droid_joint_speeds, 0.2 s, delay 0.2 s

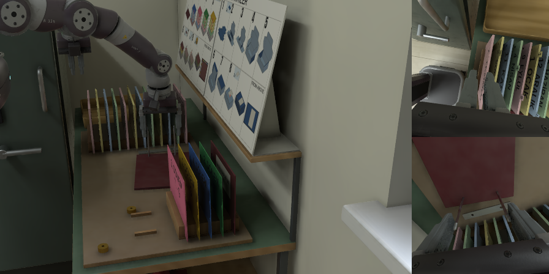R joints -27 72 15 42 11 46 -63, 551 92 861, 2 16 -99, -99 13 0, 92. L joints -1 7 27 126 131 -30 137, 321 268 1026, -1 37 -93, 100 1 0, 15. Torso joints 784. Base. Camera 374 -1288 1391, 21 91 -37, 97 -23 -2

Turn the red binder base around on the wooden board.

[0.00, -0.04, 0.03, 0.04, 0.00, -0.03, -0.01, 0.21, 0.00, 0.00, 0.00, 0.00, 0.00, 0.00, 0.00, 0.84, 0.000, 0.000, 0.000, 0.00]
